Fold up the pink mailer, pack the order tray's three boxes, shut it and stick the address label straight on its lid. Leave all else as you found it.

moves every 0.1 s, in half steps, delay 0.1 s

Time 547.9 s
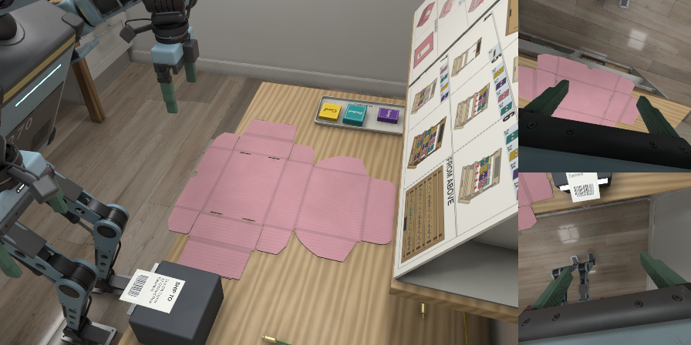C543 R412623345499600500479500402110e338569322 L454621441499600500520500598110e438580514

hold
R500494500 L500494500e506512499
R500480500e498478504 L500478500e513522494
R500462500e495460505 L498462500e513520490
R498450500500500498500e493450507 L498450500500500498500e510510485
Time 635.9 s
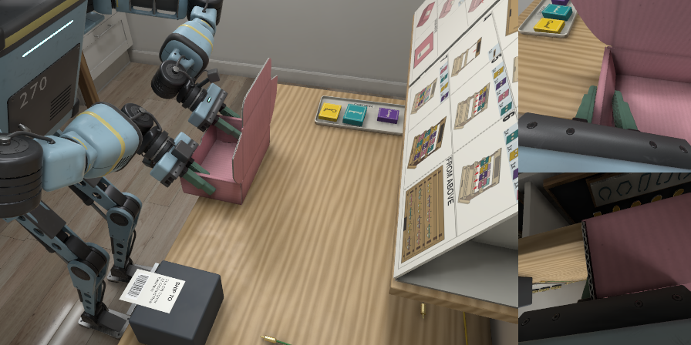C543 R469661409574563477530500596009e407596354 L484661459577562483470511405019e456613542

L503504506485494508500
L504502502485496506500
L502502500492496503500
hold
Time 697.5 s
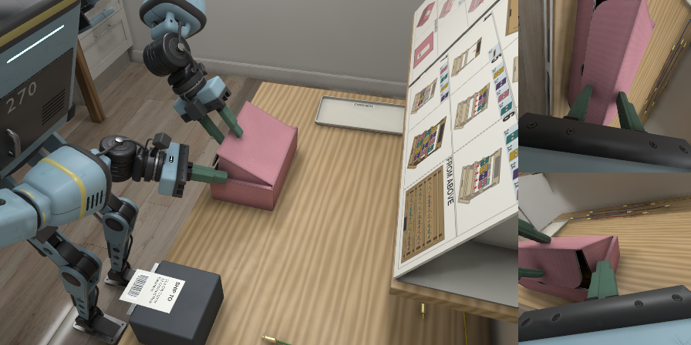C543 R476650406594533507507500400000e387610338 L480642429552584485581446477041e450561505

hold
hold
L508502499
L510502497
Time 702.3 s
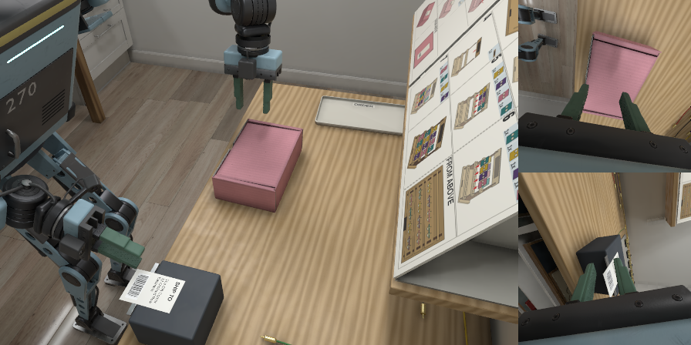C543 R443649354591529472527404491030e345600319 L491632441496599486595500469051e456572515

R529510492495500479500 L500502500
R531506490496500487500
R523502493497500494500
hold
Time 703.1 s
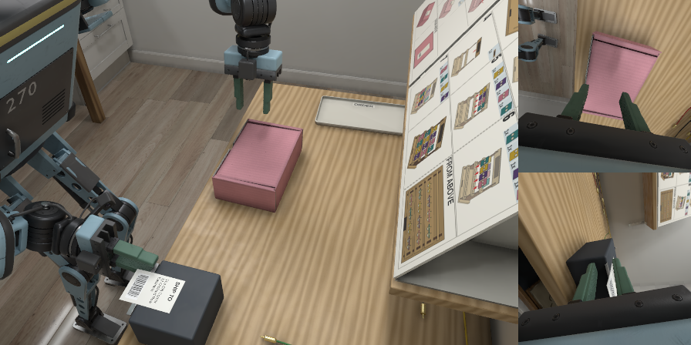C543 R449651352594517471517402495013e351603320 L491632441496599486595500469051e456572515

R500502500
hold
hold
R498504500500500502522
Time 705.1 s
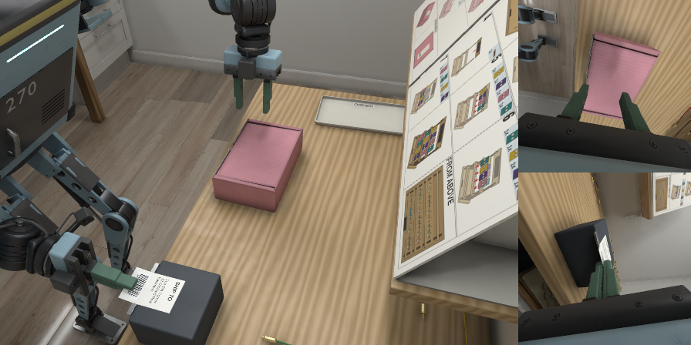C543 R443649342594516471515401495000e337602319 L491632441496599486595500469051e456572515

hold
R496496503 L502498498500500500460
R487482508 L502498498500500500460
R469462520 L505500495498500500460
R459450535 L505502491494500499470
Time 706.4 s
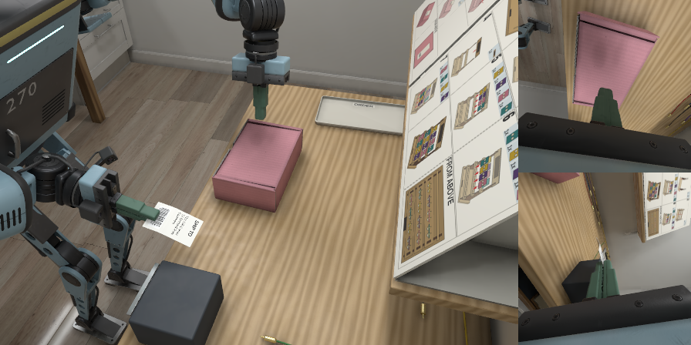C543 R454637376594519470518402495000e372600327 L496634435496596473596496471000e457577514

R558494586e601506561 L508504485490500499500
R558496586e592510568 L510504485490500499500
R558498586e584512571 L510506487492500501500
R558498586500500502500e577510576 L510504485492500501500
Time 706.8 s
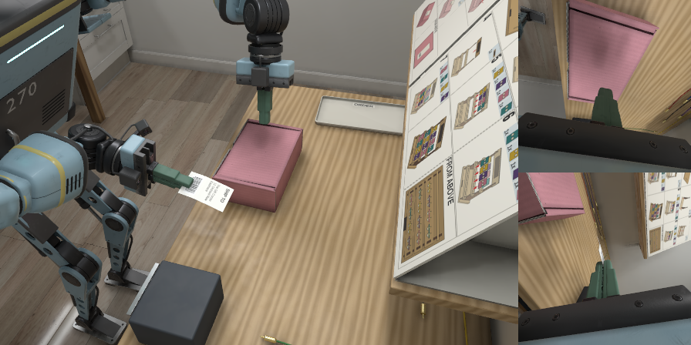C543 R465636392593520469519402494000e392602341 L498635432497594467596493472000e457579513

R554504585e569512579 L510506485490500499500
R550508587e560516582 L512504487490498499500
R545518590502500500500e554522585 L512506487492498499500
R543522590e548524587 L508508485492500499500
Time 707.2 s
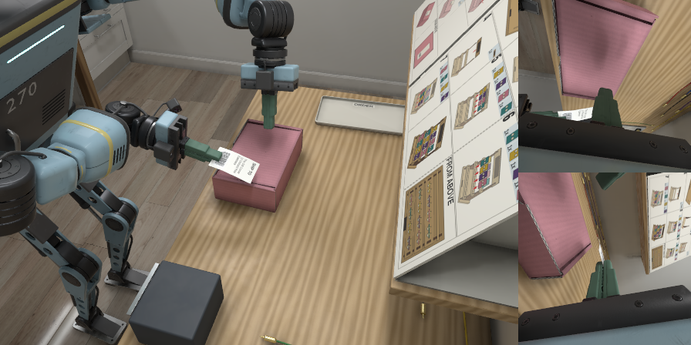C543 R477637411593520469520402494000e406606359 L501636429497592461596492473000e458581512

R538528581e538526581 L502528482494500499500
R530530568 L496542481
R517536542 L496532487
R506536517
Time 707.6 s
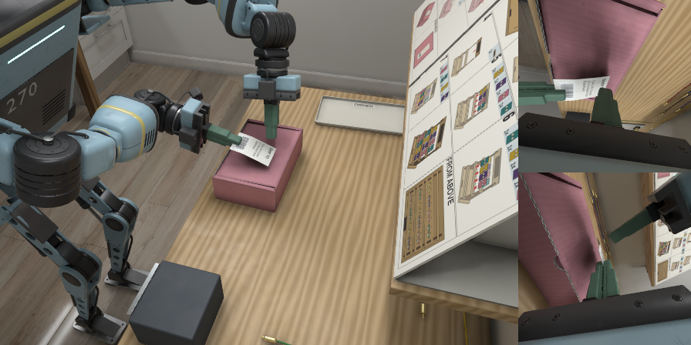C543 R485645428593521469520402493000e412612374 L501643425497591458596490473000e458586510

R502526502 L500500498500500500500
hold
hold
hold
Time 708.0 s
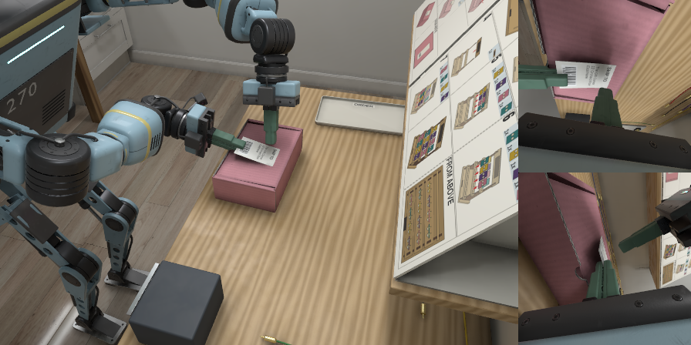C543 R485648428593521469520402493000e412614375 L501643425497591458596490473000e458586510

R500500500500502500500 L500530500e500508498
R500500502500504500500 L500556500e500522498
L500552500e500524500
R500498500500502500514 L500530500
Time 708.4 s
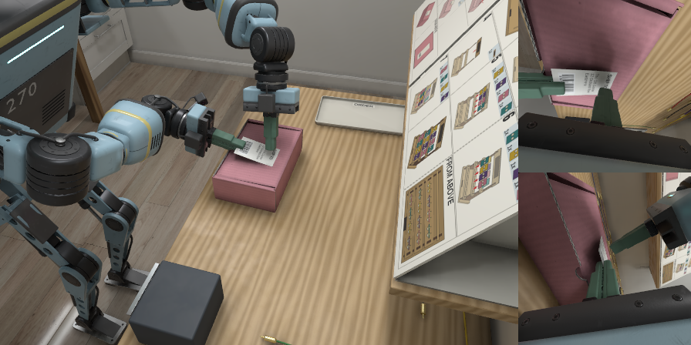C543 R485648429592521468519402493000e412614376 L501650425497591458596491473000e458589510

R500496500
R496490501
R475484509 L500512500
R447476520e502488498 L498510502
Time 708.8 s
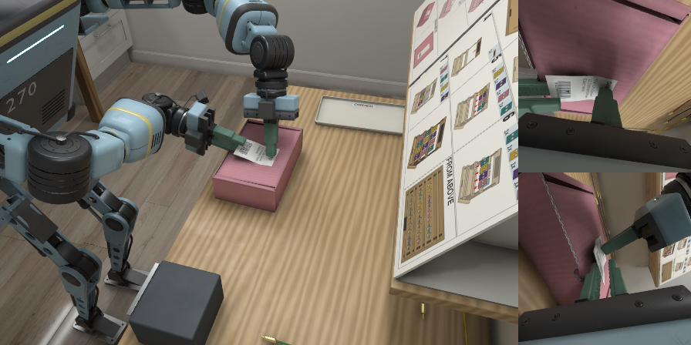C543 R484646429592521467519402493014e412613376 L501651425497591458596490473000e458590510

R437472522 L489494505
R440472515 L477478507
R453478476 L469478510
R464484433e478482433 L466494512
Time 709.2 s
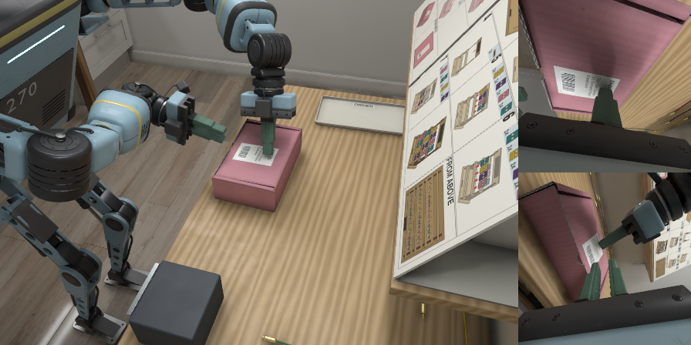C543 R471641432592521468520402493014e412611373 L498649426497591458596490473000e458587514

R471488412e468476417 L477518507
R474490416e463478421 L492530501
R484494450 L500522500
R494500483 L498506502
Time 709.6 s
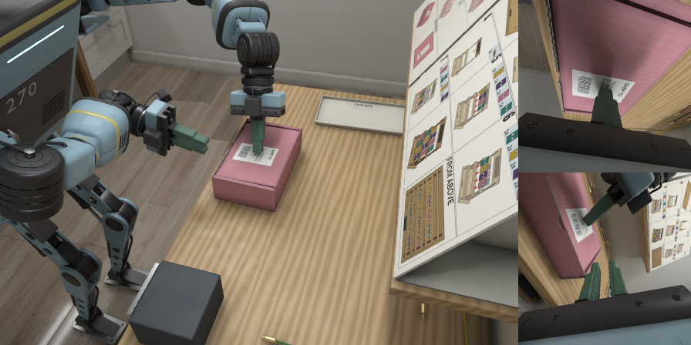C543 R465638415592521467519402493014e405607358 L494651427498591458596490473000e459587516

L489492505
L477476509e498474518
L469476510e497472524
L466494512e499486522
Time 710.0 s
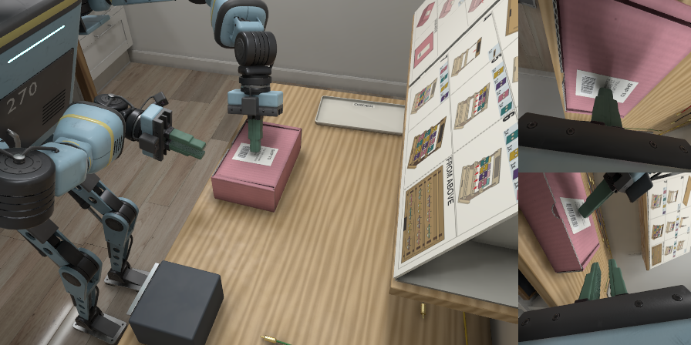C543 R465638414592521467519402493014e405607358 L490648429497591458596490473000e458584520

L477520507e500502514
L494530503e502510500
L500522500
hold
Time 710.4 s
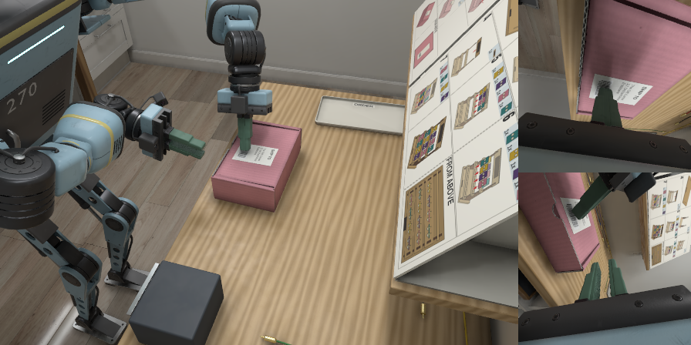C543 R465638415592521467519402493014e405607358 L486652430497591458596490473000e458584521

hold
hold
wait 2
R495472461500500500513 L502462512500500500512
R486446422500500500526 L505418529500500500534
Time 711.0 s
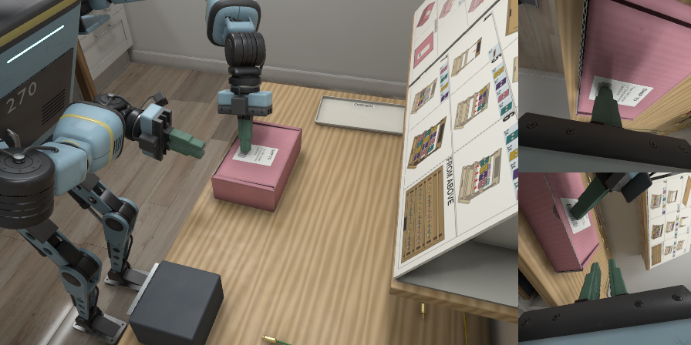C543 R464637412592521467520402493022e404606355 L487650431497591458596491473000e458583523

R480432405e435442409 L507400557500500500500e487450559
R480440415 L509420588502500500540
R490462448 L514426602500500500532
R498488484 L514436598e476476582
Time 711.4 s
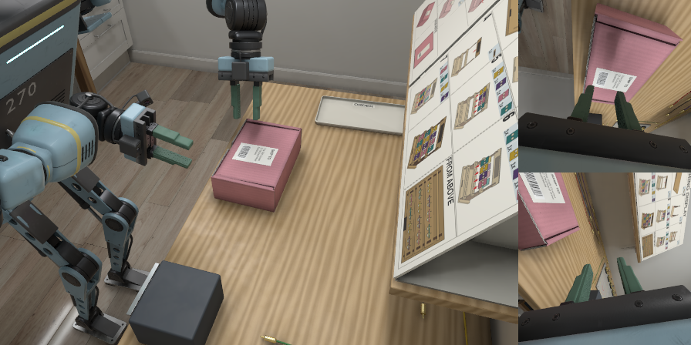C543 R460625395592521467520402493040e391597340 L488630447498591458596490473056e455575538

L509460562e484484546
L502486520
R500502498500500500500
hold
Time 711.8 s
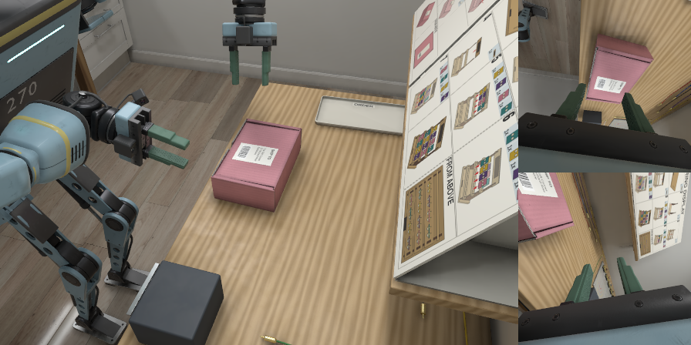C543 R461624395592521467520402493040e391597340 L489625455497591458596490473060e453573545

hold
hold
hold
L500502500
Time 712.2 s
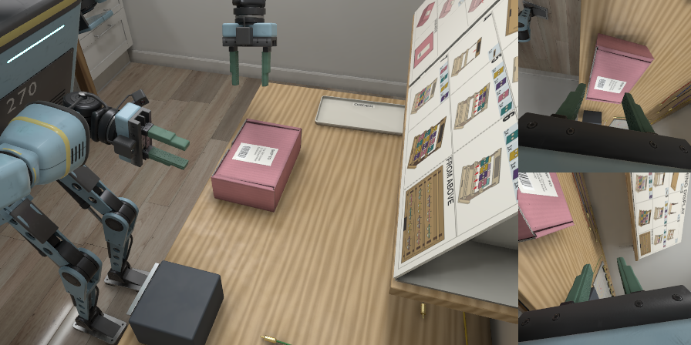C543 R461625395592521467520402493040e391597340 L489625455497591458596490473060e453573545

hold
hold
hold
hold
hold
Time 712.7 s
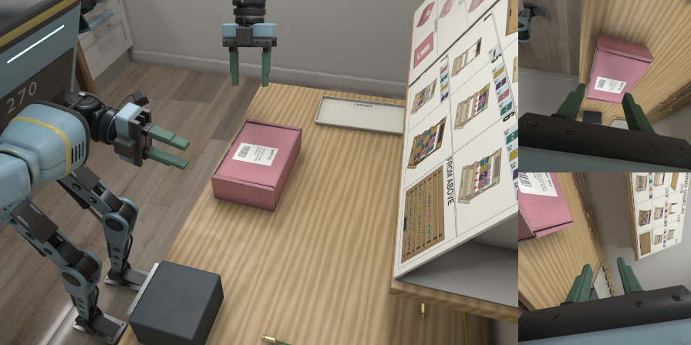C543 R461625395592521467520402493040e391597340 L489625455497591458596490473060e453573545

hold
hold
hold
hold
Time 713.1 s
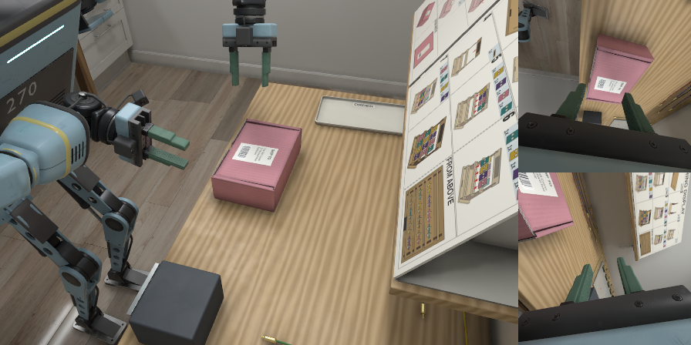C543 R461625395592521467520402493040e391597340 L489625455497591458596490473060e453573545

done
